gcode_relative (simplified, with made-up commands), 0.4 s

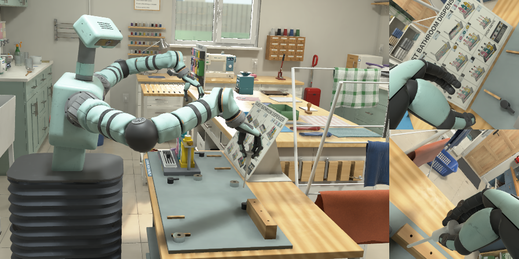R 571 -363 222, 2 -2 -100, 100 -1 2, 10, tips 12 26 104, 20 47 105, 5 50 106. L 500 316 274, 1 0 -100, -94 34 -1, 41, tips 13 -13 104, 20 -66 106, 6 -66 105. Base. Camera 156 -1682 631, 17 96 -24, 99 -17 5

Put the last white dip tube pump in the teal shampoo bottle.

T1 G91 G1 X-21.0 Y88.2 Z19.8 A-0.3 B-0.2 C0.3 S0.0
